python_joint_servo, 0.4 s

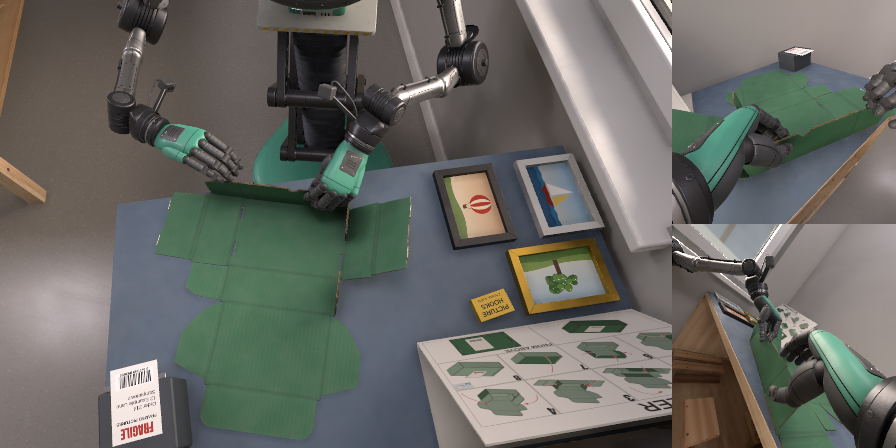R joints 8 40 -2 111 108 -58 -66, 456 -141 896, 25 62 -74, 27 69 67, 50, tips 15 14 124, 21 80 125, 4 79 125, -12 80 121, -28 82 109. L joints 24 28 -27 121 32 -65 44, 492 33 878, 5 -52 -85, -99 11 -12, 0, tips 17 -44 123, 21 -56 125, 3 -54 124, -12 -53 121, -27 -52 109. Torso joints 225. Base. Camera 881 112 1626, -40 -3 -92, -8 100 0
right.servo_j([0.134, 0.691, -0.042, 1.932, 1.891, -1.021, -1.157])
right.gripper.move(0.050)
right.move_thumb(0.015, 0.014, 0.124)
right.move_index(0.021, 0.080, 0.125)
right.move_middle(0.004, 0.079, 0.125)
right.move_ring(-0.012, 0.080, 0.121)
right.move_little(-0.028, 0.082, 0.109)
left.servo_j([0.412, 0.487, -0.475, 2.113, 0.565, -1.138, 0.768])
left.gripper.move(0.000)
left.move_thumb(0.017, -0.044, 0.123)
left.move_index(0.021, -0.056, 0.125)
left.move_middle(0.003, -0.054, 0.124)
left.move_ring(-0.012, -0.053, 0.121)
left.move_little(-0.027, -0.052, 0.109)
torso.move(0.225)
base.move(0.000, 0.000, 0.000)

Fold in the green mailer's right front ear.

right.servo_j([0.228, 0.673, -0.078, 1.832, 1.900, -1.061, -1.180])
left.servo_j([0.410, 0.479, -0.487, 2.086, 0.555, -1.135, 0.766])
left.move_thumb(0.022, -0.083, 0.097)
left.move_index(0.019, -0.032, 0.113)
left.move_middle(0.005, -0.042, 0.119)
left.move_ring(-0.011, -0.049, 0.120)
